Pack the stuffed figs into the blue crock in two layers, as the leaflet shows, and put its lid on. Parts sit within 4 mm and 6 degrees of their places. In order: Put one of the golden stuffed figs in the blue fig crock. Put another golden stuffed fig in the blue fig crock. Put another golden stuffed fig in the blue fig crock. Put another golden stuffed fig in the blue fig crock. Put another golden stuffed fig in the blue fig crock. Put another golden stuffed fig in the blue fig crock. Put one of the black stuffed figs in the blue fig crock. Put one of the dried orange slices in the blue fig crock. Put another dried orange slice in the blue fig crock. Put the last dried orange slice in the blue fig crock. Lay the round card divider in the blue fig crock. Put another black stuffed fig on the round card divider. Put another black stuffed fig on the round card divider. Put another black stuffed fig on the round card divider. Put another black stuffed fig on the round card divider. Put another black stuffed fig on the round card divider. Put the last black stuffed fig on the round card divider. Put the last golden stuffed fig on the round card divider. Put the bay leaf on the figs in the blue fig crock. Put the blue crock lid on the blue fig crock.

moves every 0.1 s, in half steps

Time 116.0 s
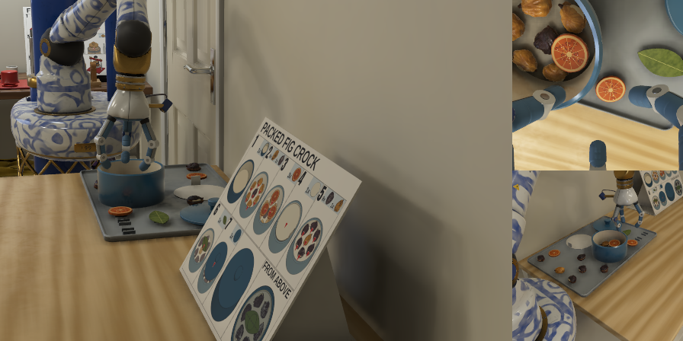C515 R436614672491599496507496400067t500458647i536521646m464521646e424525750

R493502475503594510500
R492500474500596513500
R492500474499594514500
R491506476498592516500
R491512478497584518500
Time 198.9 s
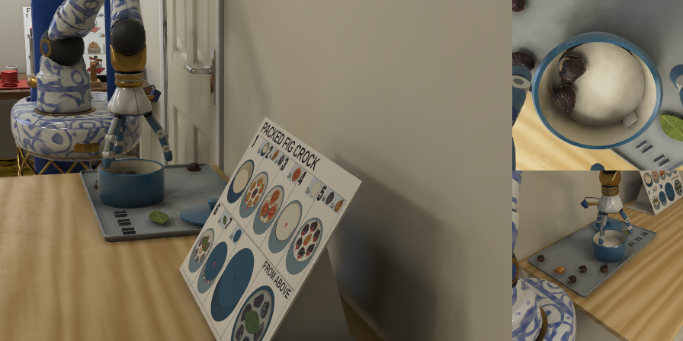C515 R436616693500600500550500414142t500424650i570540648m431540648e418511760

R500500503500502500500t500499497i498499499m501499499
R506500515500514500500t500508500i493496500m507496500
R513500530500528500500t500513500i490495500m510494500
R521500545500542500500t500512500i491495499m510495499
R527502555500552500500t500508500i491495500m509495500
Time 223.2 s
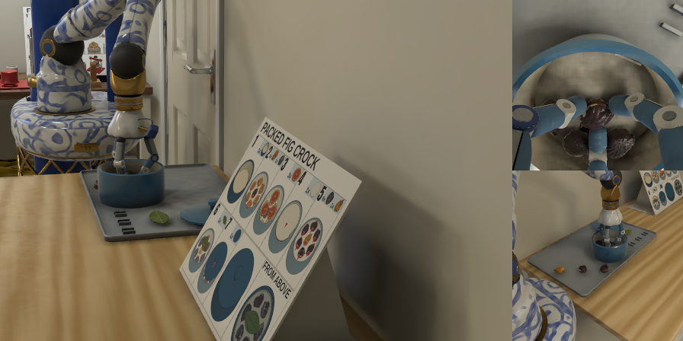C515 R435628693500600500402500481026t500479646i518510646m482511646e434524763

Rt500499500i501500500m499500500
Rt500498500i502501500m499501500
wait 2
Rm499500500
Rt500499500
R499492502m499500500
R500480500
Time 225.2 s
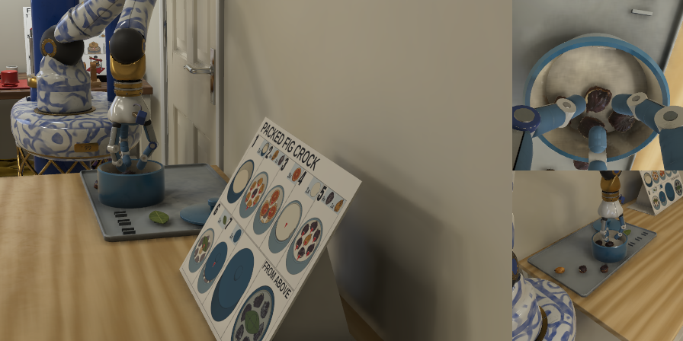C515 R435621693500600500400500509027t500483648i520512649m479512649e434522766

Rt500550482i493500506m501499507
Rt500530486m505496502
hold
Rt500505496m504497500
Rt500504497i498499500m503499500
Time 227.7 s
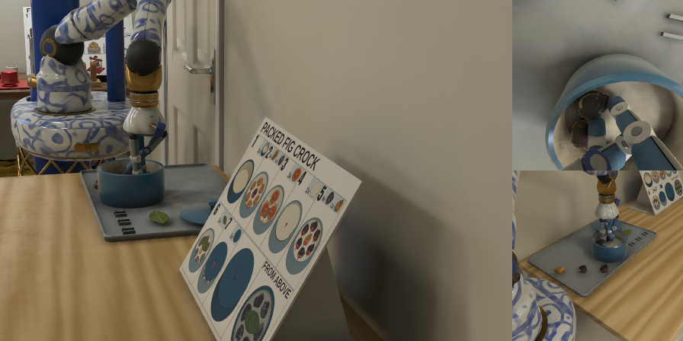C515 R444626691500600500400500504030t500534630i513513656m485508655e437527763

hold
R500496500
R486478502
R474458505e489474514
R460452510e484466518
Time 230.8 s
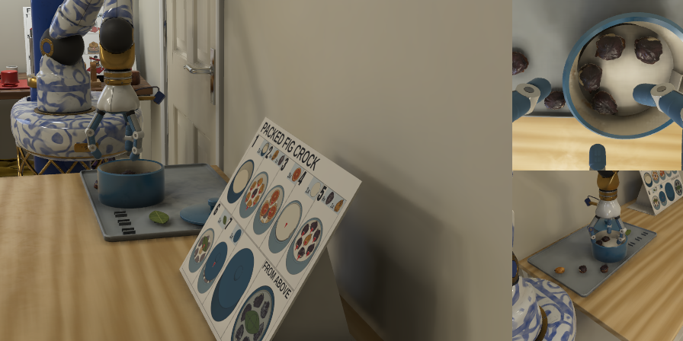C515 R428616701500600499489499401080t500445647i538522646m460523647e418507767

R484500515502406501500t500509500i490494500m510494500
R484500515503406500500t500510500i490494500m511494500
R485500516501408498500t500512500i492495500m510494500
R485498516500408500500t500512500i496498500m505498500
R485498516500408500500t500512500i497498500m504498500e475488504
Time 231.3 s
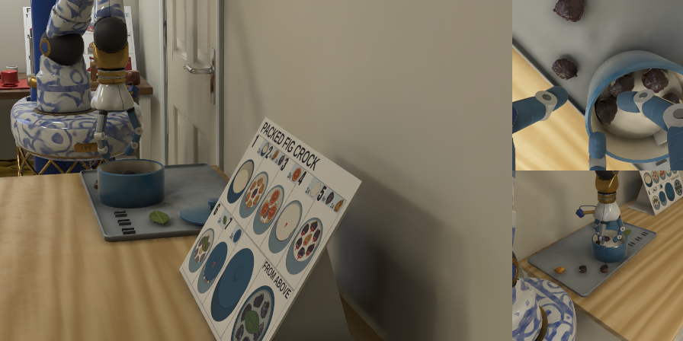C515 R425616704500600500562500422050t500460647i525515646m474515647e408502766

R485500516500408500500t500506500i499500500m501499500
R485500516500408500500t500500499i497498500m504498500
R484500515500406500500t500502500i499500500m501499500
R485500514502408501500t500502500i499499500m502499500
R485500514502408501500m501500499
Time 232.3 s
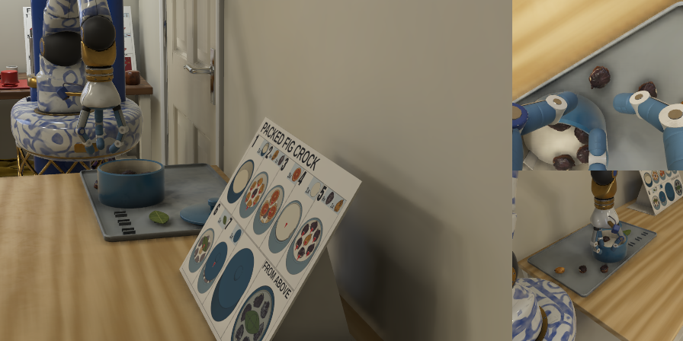C515 R416617713500600500563500577038t500471646i522513646m478513646e393497766

R493528510500450500500t500502500i501501500m499501500e502506487
R496536505500478500500
R499526502500494500500
R500510500
R500500500500500500500
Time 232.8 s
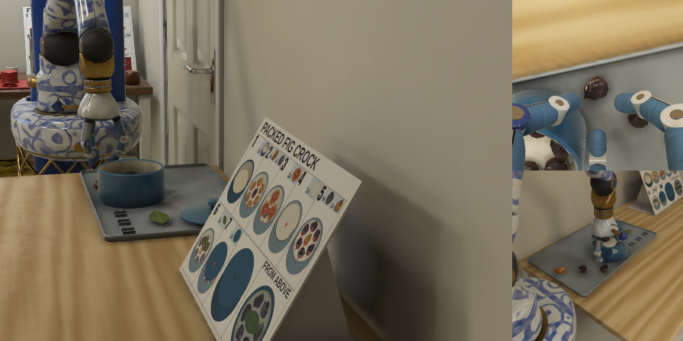C515 R415623714500600500543500590038t500473646i523513646m477513646e394499763

hold
R500502500
R499518502
R497536500
R498546499
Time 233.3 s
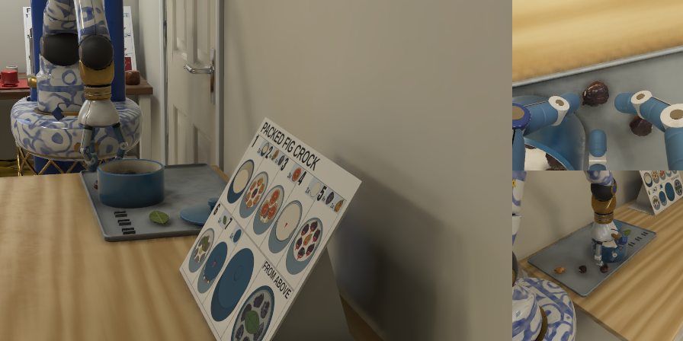C515 R415628714500600500543500590038t500473646i523513646m477513646e395500760

R497548500
R497544500
R500536500
R500520500
hold
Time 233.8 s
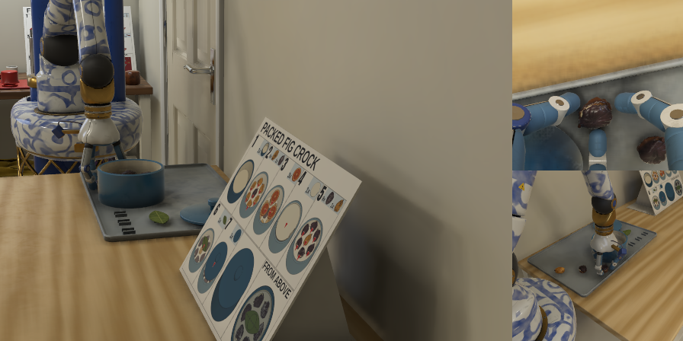C515 R415637714500600500543500590038t500473646i523513646m477513646e397505754

hold
hold
Rt500502500i498499500m502499500
Rt500505500i496498500m504498500
hold
Rt500505500i496498500m504498500
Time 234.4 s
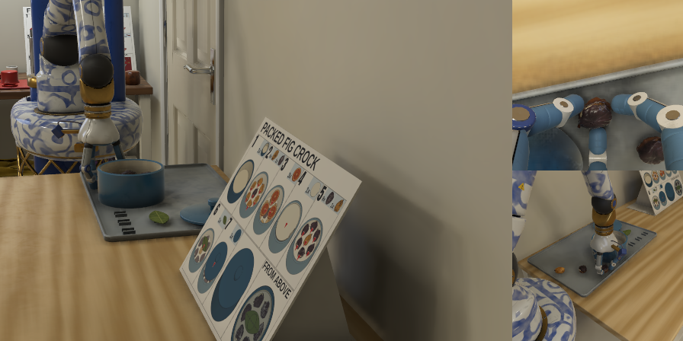C515 R415637714500600500543500590030t500477646i520512646m480512646e397505754

Rt500505500i496498500m504497500
Rt500505500i496497500m504497500
Rt500499500i496497500m499500500
Rt500502499i498499499m503498499
Rt500506498i495497497m507496497
Rt500505498i497498498m506497497
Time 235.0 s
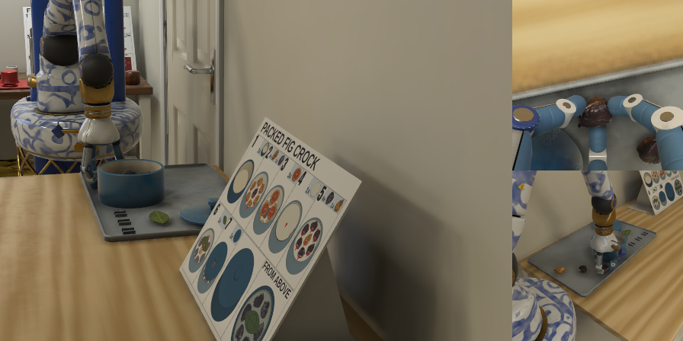C515 R415637714500600500543500590025t500479647i517510647m482511647e397505754

Rm505497498
hold
hold
R500474500m504496498
R500446500
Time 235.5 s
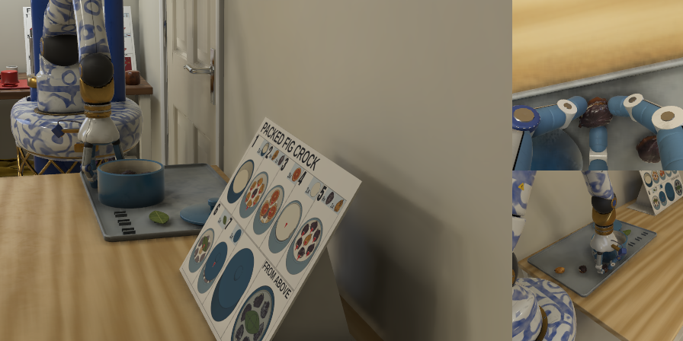C515 R415635714500600500543500590024t500480646i517510646m482511647e397504755

R500420500
R504410495500498500500
R523422475500494500500i496498498
R546446455502488501500t500504499i495498498m505496498
R564474438502484501500e531524471
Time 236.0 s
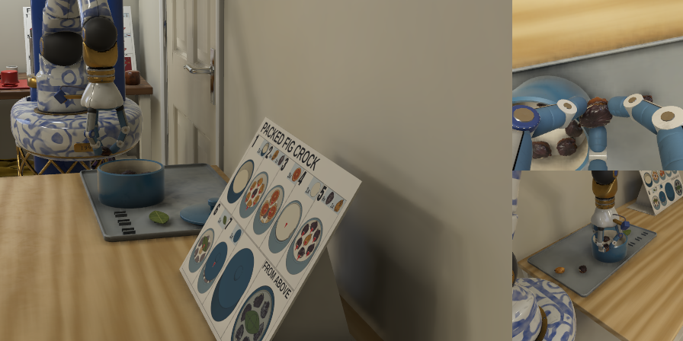C515 R419615709500600500539500592024t500480646i517510646m482510647e394498764

R570494430500482500500t500505498
R570508432500482500500
R562518436500484500500
R540534460498490499500
R515542486
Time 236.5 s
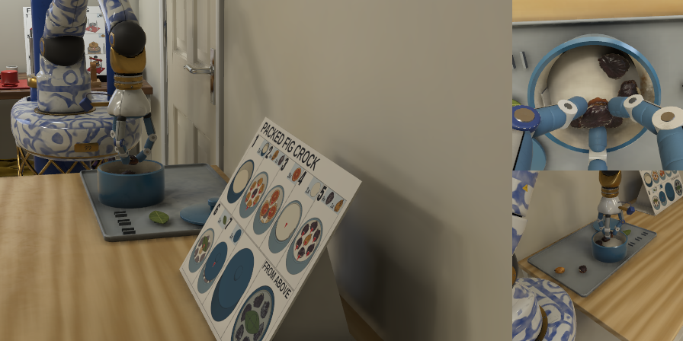C515 R435618693499600501526500597024t500480646i516510646m482510647e403509751

R501528498
R499510502t500503499i497497499
Ri497498499m504497498
R500500500
R500502500
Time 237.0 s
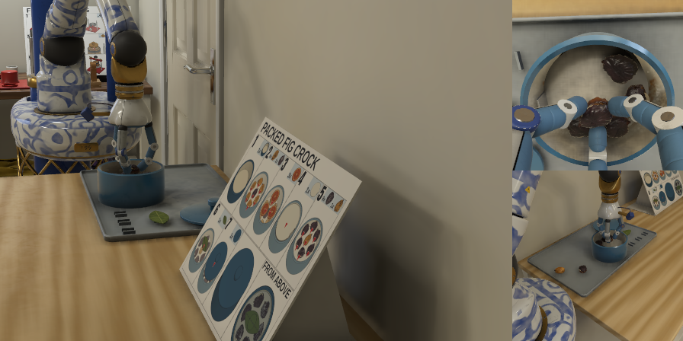C515 R436622693500600500526500597024t500480647i517510646m482510647e403511750

R497516500
R496530502t500503499i498498499
R498530503t500502499m503498499
R499520502i498499499
R500510500m502498499
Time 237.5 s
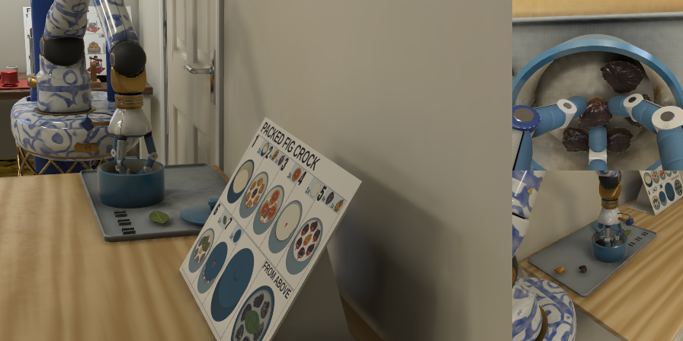C515 R435627693500600500526500597025t500480647i517510646m482511647e404513748

R500504500i499500499
hold
Rt500502500
Rt500501500i499499500m502499499
Rm501499500
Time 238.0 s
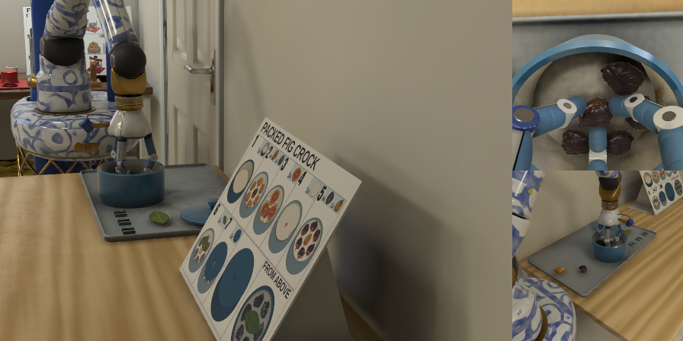C515 R435628693500600500526500597025t500479647i517510646m482511647e404513748

Rt500500499i501500500m499500500
Rt500499500i501501500m499501500
Rt500498500i502501500m498501500
Rt500498500i502501500m498501500
hold
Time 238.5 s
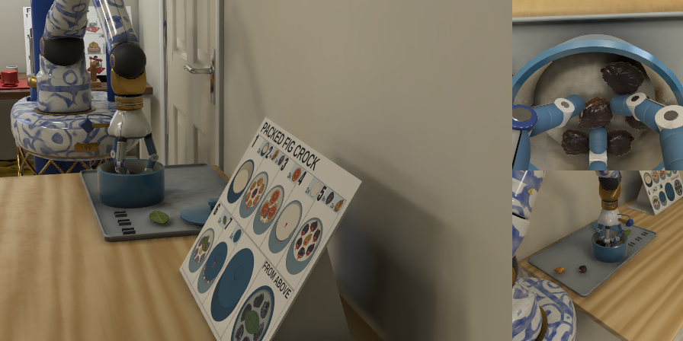C515 R435628693500600500526500597031t500477647i520511646m479512647e404513748

Rt500499500
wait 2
R500498500
R500486500
R500472500500504500500
R500468500500520500500
R500472500500536500500
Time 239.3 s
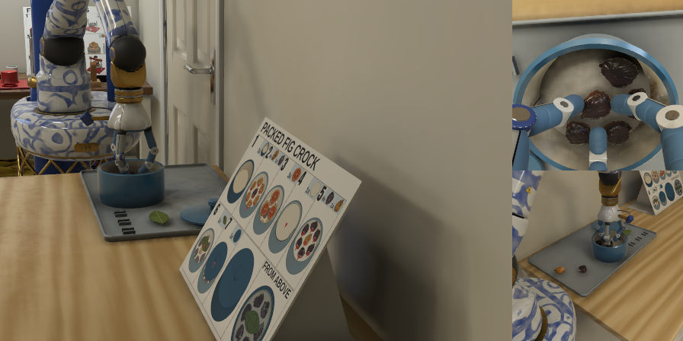C515 R435624693500600500528501596031t500477647i520512646m479512647e404511750

R500480500500546500500
R500486500500546500500
R500492500500528500500
hold
hold
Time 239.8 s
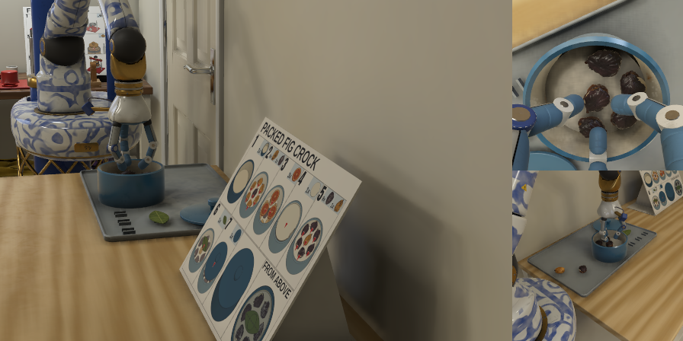C515 R435620693500600500557500582031t500477647i520512646m479512647e405510752

hold
Rt500508500i499500502m501499502
Rt500527499i497500506m500499506
Rt500545491i494500507m505496507
Rt500545484i494501506m504496505
Rt500530485i494500503m505496502
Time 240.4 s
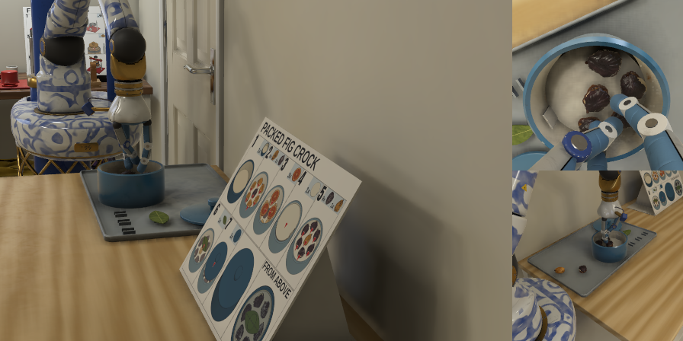C515 R435620693500600500557500582028t500524637i516513655m481510655e405510752

Rm504497500
Rt500505496m505498500
Rt500503497m503499500
R500502500m501500501
R506516505e511508498
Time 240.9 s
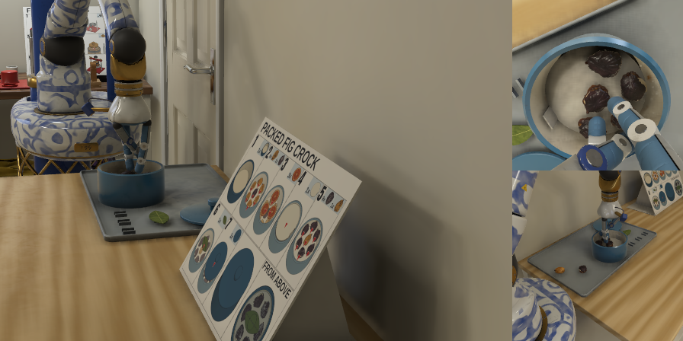C515 R435621693500600499557500582030t500534630i513513655m484508656e405510752

R512528507501498498500e516514495
R506526502m499500500
R493516492500498500500m500500499
R484506485500494500500
R482500484500490500500m501499499
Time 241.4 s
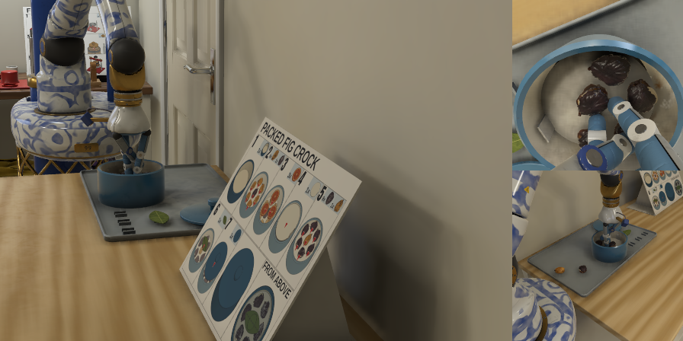C515 R435626692500600500554500584027t500534630i513513655m489506655e406513750

R480500483500492500500m501499499
R481500481m495503501
R483500482
R485500486t500501499
R490498493t500500501
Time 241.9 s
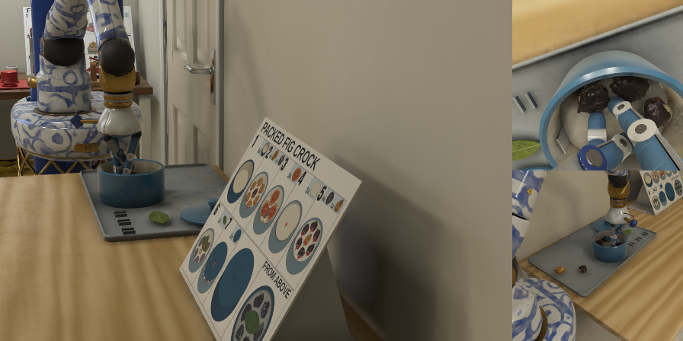C515 R430626688500600500552500585026t500534629i513513655m490505654e404514747

hold
hold
R500500500
R500500500500498500500
R500500500500494500500
R498500499500490500500
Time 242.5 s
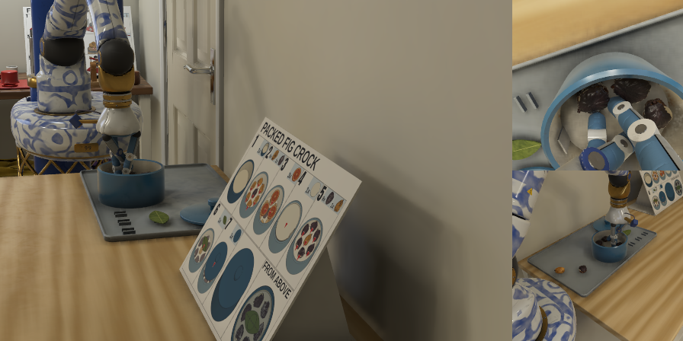C515 R430626688500600500550500586026t500533630i513513655m490505654e403514747

R497500498500488500500
R498500499500488500500
R498498499500486500500
R498498499500486500500
R498500499500488500500
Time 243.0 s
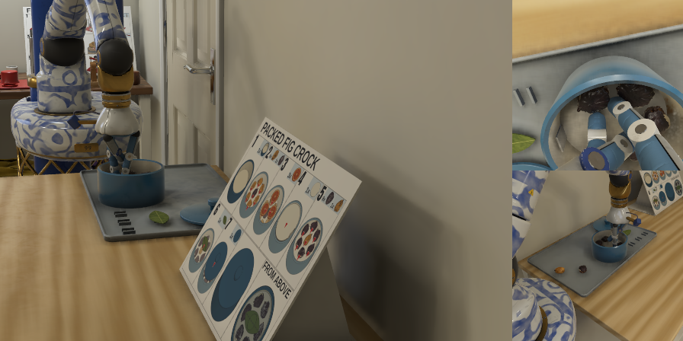C515 R430626688500600500540500592026t500533630i513513655m490505654e402514746

R498500499500488500500
R498500499500486500500
R498500499500488500500
R498500499500492500500
hold
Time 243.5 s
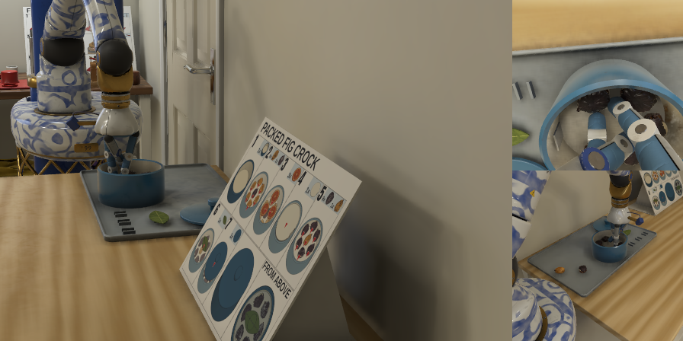C515 R429626687500600500530500595026t500533630i513513655m490505654e401514746

hold
hold
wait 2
R497498500500496500500
R496498499500492500500
R494500501500490500500
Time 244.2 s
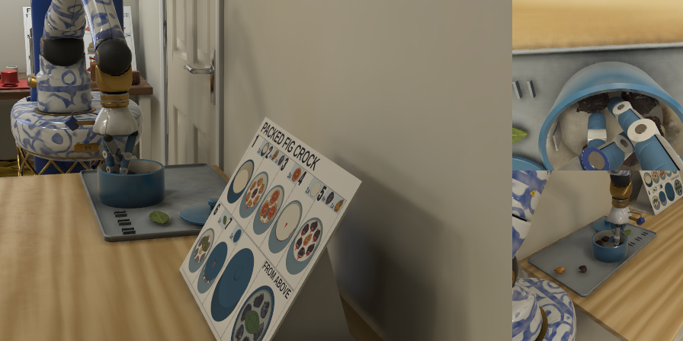C515 R429626687500600500526500597026t500533630i513513655m490505654e401514745

R497500500500490500500
R497500500m495503501
R499496502
R506476512
R515456524
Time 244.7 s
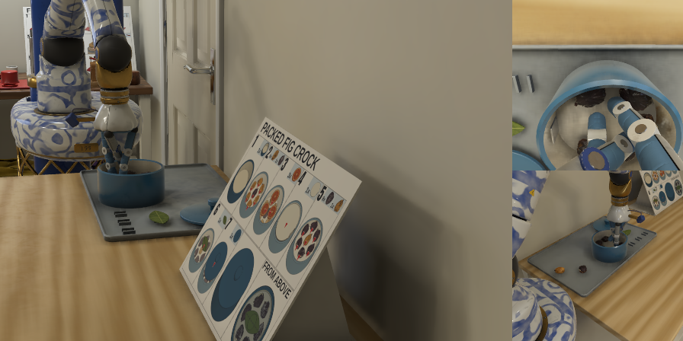C515 R429624688500600500523500597026t500533630i513513655m490505654e400513747

R530452530
R541462528
R532478517
hold
hold
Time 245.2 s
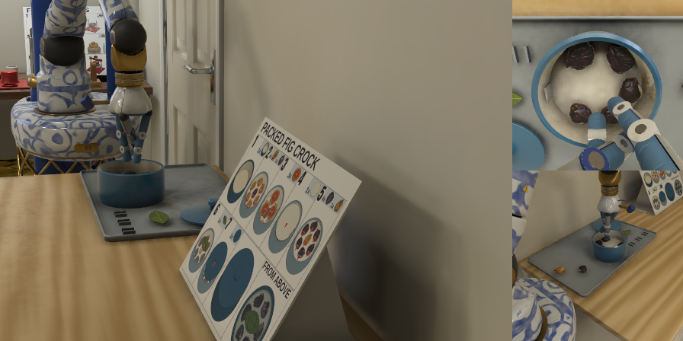C515 R436616693500600500523500597026t500533630i513513655m490505654e401508752

hold
hold
Rt500485511i509504501m486508502
Rt500454524i528514501m468519502
Rt500424524i546523496m455526499
Rt500406506i548524491m451529492
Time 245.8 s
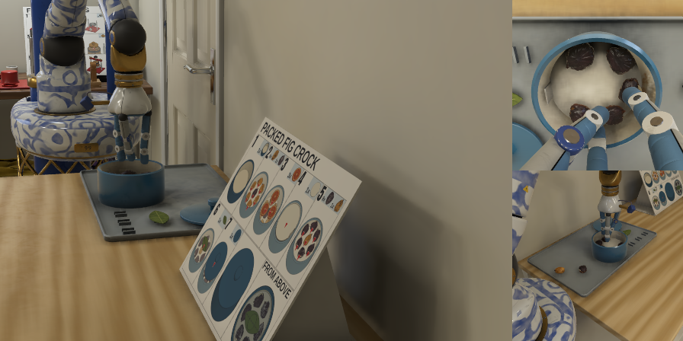C515 R435616693500600500523500597045t500490654i537524657m468518658e401508752

Rt500433495i534517490m465521491
Rm475515490
Rt500485494m485509492
hold
R499500502500502500500t500499498i499499499m497502495
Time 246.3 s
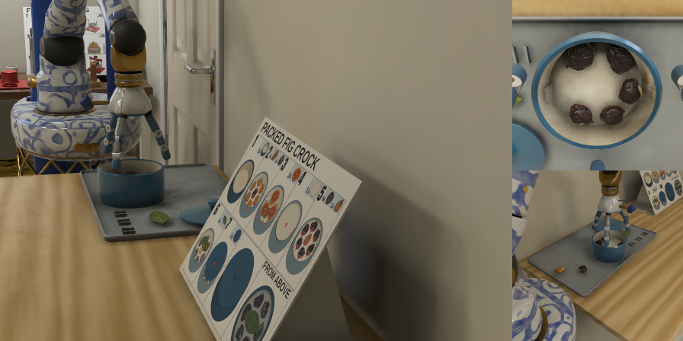C515 R435616693500600500523500597142t500420647i570541647m432539649e401508752

R498500509500518500500t500507499i493496499m504498497
R495500516500536500500t500513500i490494500m508495499
R493500527500556500500t500512500i490494500m509495500
R491502533500570500500t500508500i490494500m510494500
R491500536500574500500t500505500i490494500m510494500e515482534
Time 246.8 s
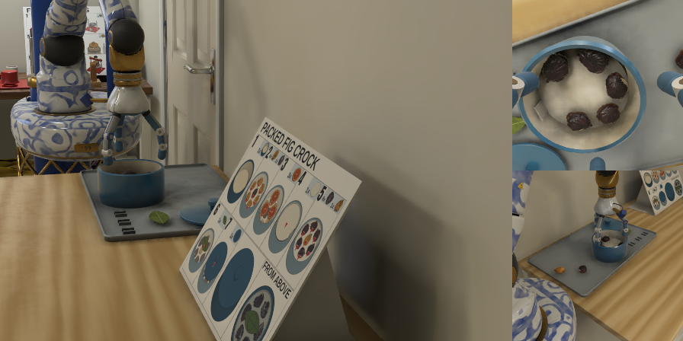C515 R434616698500600500552500586120t500433647i559534647m440534647e402506756

R491500536500576500500t500504500i490494500m510495500
R493500537500576500500t500505500i490494500m510494500
R491502536502576501500t500507500i490494500m510494500
R491502536502576501500t500508500i490494500m510494500
R491502536500576500500t500509500i490494500m510494500
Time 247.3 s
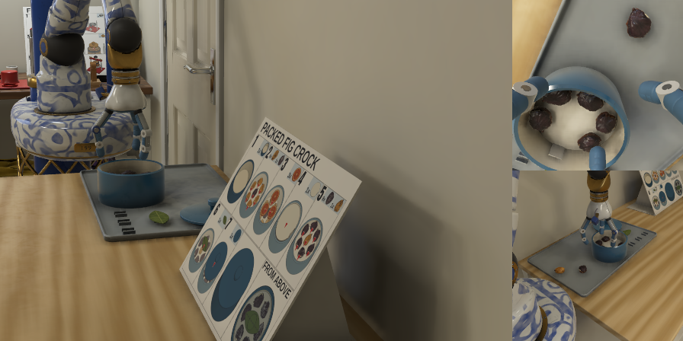C515 R432617708501600500597500524088t500443647i542525647m457525647e405501765

R491500536499576502500t500509500i490494500m510494500
R491500536502576501500t500508500i490494500m511494500
R491500536502576501500t500509500i489494500m511494500
R488502536502576501500t500512500i490494500m511494500
R491500536500576500500t500512500i495497500m505497500e511492533
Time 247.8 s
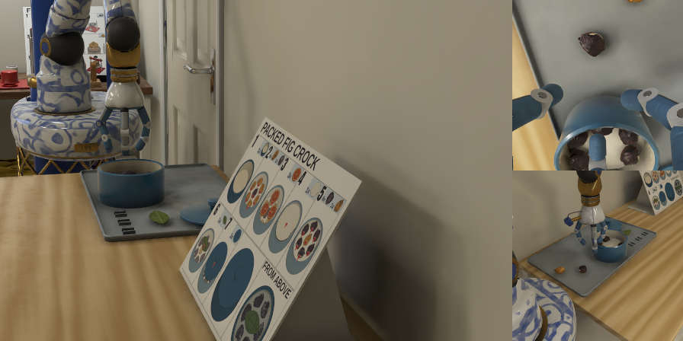C515 R429617718500600500590500455054t500457647i527516647m473516647e407498772

R491500536500576500500t500513500i496498500m504498500
R491500536502576501500t500503499i498499499m503499499
R491502536502576501500t500500499i497498499m503498499
R492506534500574500500t500503500i499499500m501499500
R492512531499568502500
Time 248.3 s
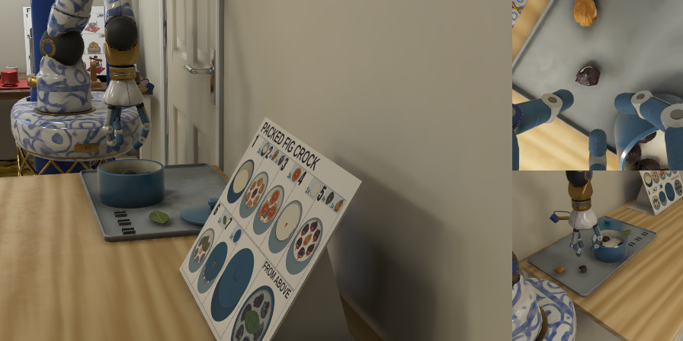C515 R427618727500600500539500408041t500467646i523513646m477513646e408496780

R495524521500544500500
R497532510500520500500t500501500i499499500m501499500
R498522503502508501500t500501499i498499499
Rt500503500i501500500m499500500
Ri501501500m499501500
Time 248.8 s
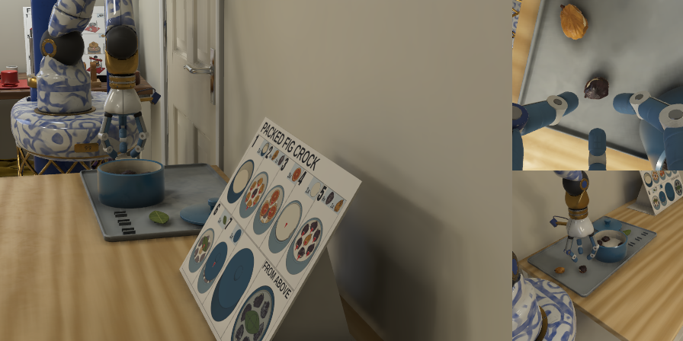C515 R426623730500600500518500402037t500471646i522513646m478513647e411498780

R500500500
R500504500
R500520500
R500536500500502500500
R503544500
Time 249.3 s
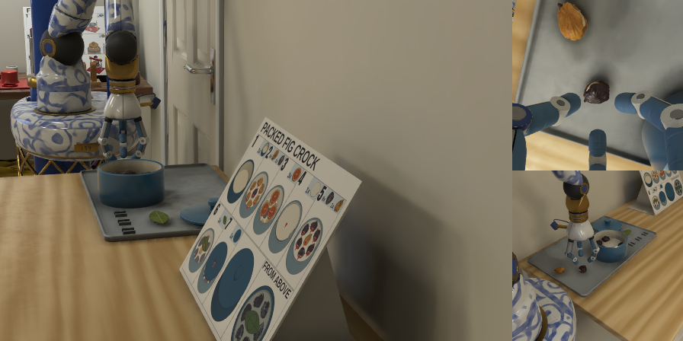C515 R426626730499600500518500402038t500473647i523514646m477513647e413499777

R502546501
R500542500
R500536500
R500520500498500499500
R500506500
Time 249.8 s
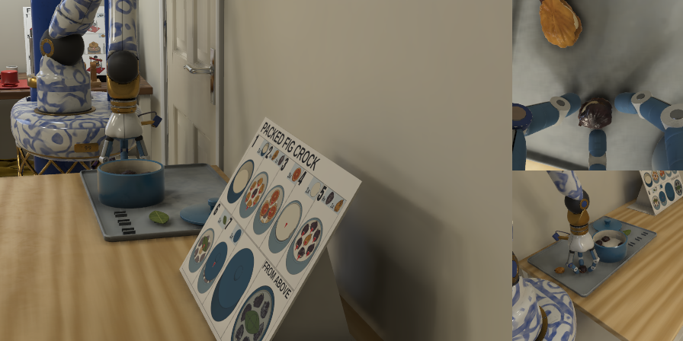C515 R426637730499600500517500401038t500473647i523514646m477513647e417505771

hold
hold
Rt500505500i496498500m505497500
hold
Rt500505500i496498500
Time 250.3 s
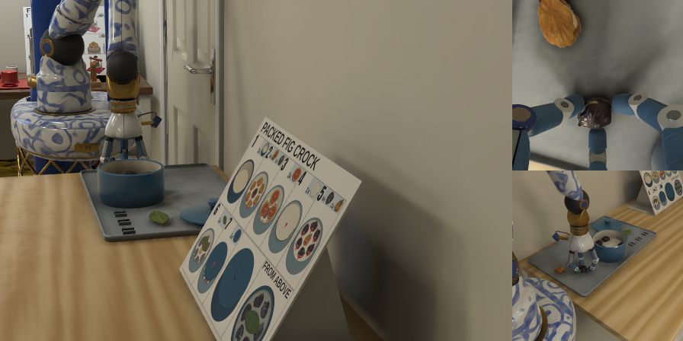C515 R426637730500600500517500401030t500478647i520512646m480511647e417504771

Rt500505500i496497500m505497500
Rt500505500i496497500m505497500
Rt500500499i496497500m501500500
Rt500504498i496498498m504497497
Rt500506497i495497497m507496496
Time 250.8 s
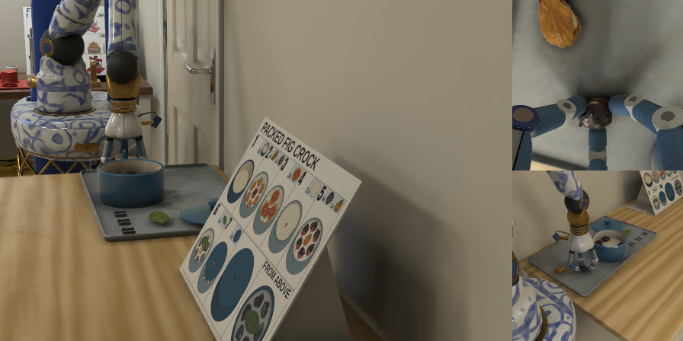C515 R426637730500600500517500401025t500480647i518510647m482510647e417504771

Rt500505498i496498497m506497497
Rt500504499i497498498m504497498
hold
Ri496498499
hold
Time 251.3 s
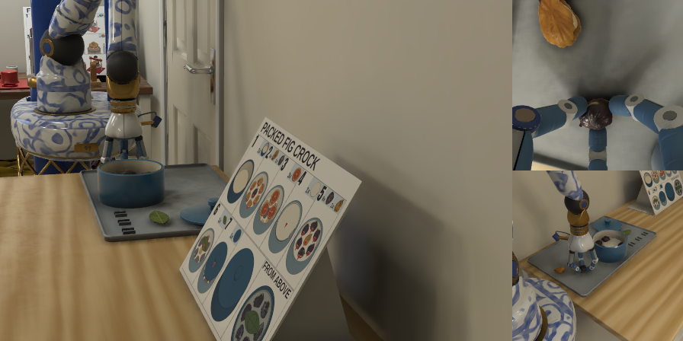C515 R426637730500600500517500401025t500480647i518510646m483510646e417504771

R500486500
R500458500
R500428500
R500406500500502500500
R503412490500522500500t500504498i495498498m505497498
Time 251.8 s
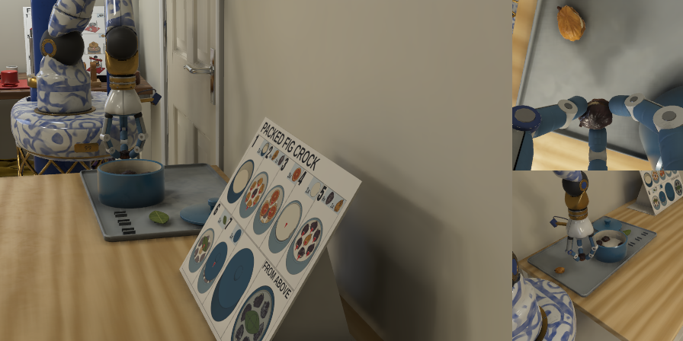C515 R427621730500600499515499401025t500480647i518510647m483510646e411498779

R506438472502554501500t500505498m505496498e497490528
R511468458502582501500i495497498e530512507
R514488451500594500500
R513496450500598500500
R511500448499600502500
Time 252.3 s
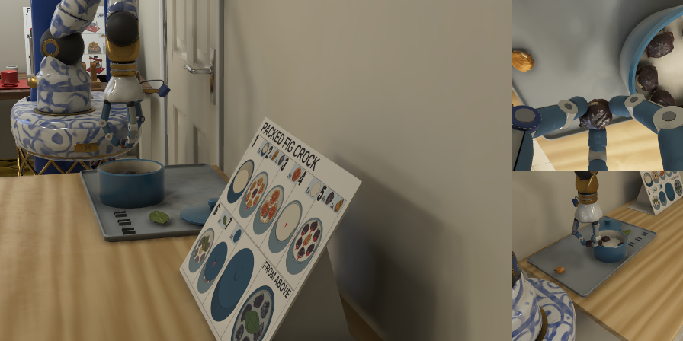C515 R429614718500600500441500420024t500481647i518511646m482510647e416500781

R511502448499602502500
R513500450498600499500
R513500450498598499500e549542484
R513500450499600502500
R513500450499600502500
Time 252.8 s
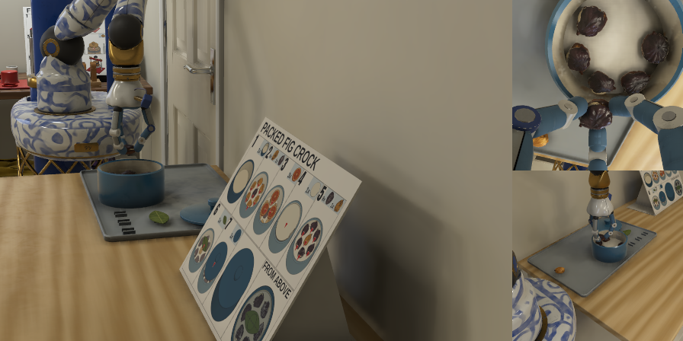C515 R433614705499600500400499500024t500481647i518511646m482510647e430511776

R511500448498600499500
R510504450498598499500
R510510453500594500500
R509522464500572500500
R504538481498538499500
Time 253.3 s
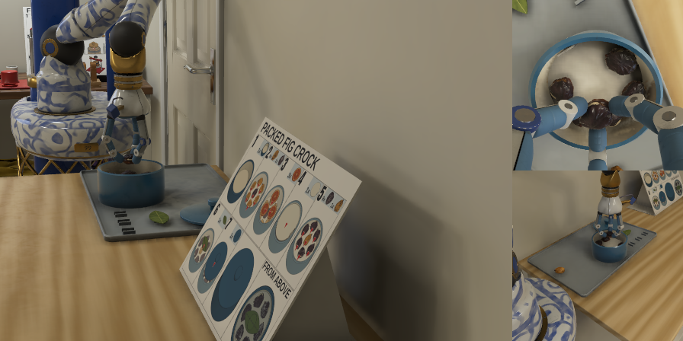C515 R435618693500600501428499570024t500481647i518511646m482510647e437524768

R501538496497512500500e513526492
R497520500e508514499
hold
hold
R500500500
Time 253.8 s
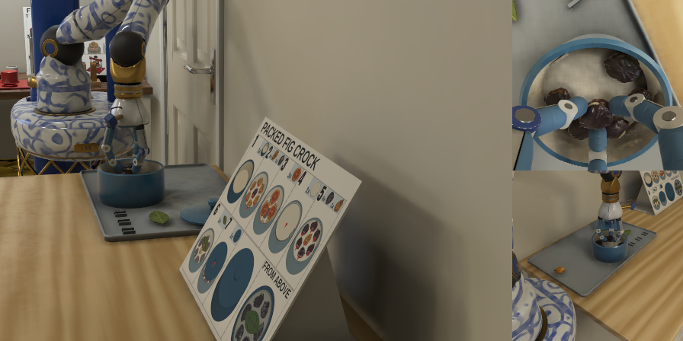C515 R435622693500600500430500571024t500481647i518511646m482510647e439527767

R500508500t500503499i496498498m504497498
R499524502m504498499
R497530500t500502499i497498499m503498499
R498526499i498499499
R499516502t500502499m503498499
